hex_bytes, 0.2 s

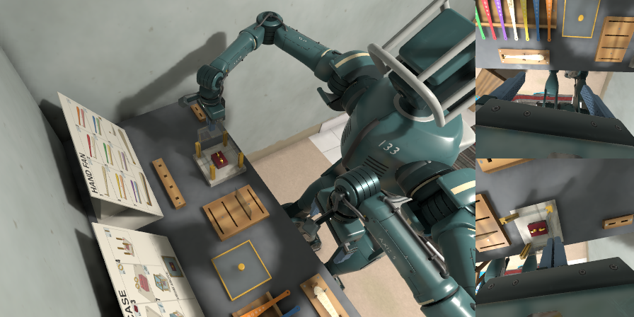R -58 831 741, -1 100 0, -50 0 87, 2. L 231 698 302, 0 100 0, -32 0 95, 110. Base. Camera 1768, 3 81 59, 100 -4 0

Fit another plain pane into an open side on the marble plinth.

7FE8008D3800800800FFF800800800800800800000800800800
